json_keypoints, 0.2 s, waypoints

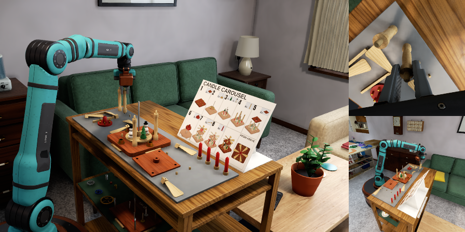R 699 334 137, 0 1 -100, 90 -45 0, 19. Base. Camera -205 -1133 675, 61 70 -36, 77 -64 4
{"arm": {"points": [699.2, 333.2, 257.0, 682.0, 342.5, 137.1, 716.6, 325.4, 137.0]}, "base": [0.0, 0.0, 0.000]}

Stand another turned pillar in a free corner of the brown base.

{"arm": {"points": [629.8, 235.2, 297.0, 617.6, 241.8, 177.1, 642.2, 229.3, 177.0]}, "base": [0.1, 0.1, 0.000]}
